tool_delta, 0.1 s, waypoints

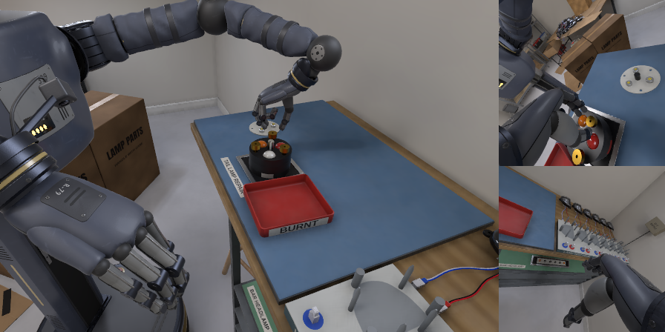R -132 289 195, 0 100 0, 98 0 -18, 96, tips 15 -12 123, 21 106 124, 4 106 125, -13 107 122, -28 104 102. L 68 365 688, 0 100 0, 95 0 -32, 30, tips 15 -24 124, 24 -69 125, 6 -69 125, -10 -40 66, -22 -39 60. Base. Camera 497, 1 59 81, 100 -1 0

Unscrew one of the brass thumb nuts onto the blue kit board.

R501500500 L502499516500500498500t500500500i500500500m500500500r500500500l501500500 B500500500
